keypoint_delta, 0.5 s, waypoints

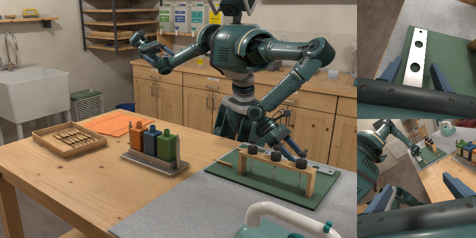R -79 249 1578, 65 32 -69, -76 22 -62, 110. L 417 525 1077, 61 62 -50, -64 0 -77, 62. Base. Camera 565, 0 33 94, 100 1 0

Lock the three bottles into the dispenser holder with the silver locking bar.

R500500500 L501515499520499524479499475 B500500500
